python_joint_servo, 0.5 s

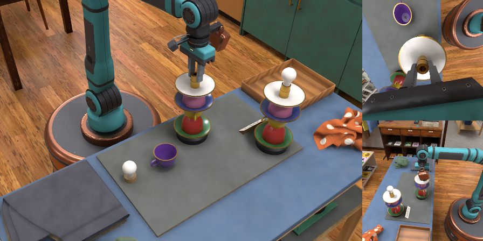R joints -13 -1 87 0 93 -87, 631 133 268, 0 0 -100, -98 -18 0, 28. Camera 1503 -449 1022, -63 39 -67, 50 87 3
arm.servo_j([-0.230, -0.013, 1.521, -0.005, 1.629, -1.521])
arm.gripper.move(0.028)

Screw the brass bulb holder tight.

arm.servo_j([-0.230, -0.010, 1.520, -0.005, 1.633, -0.819])
arm.gripper.move(0.000)
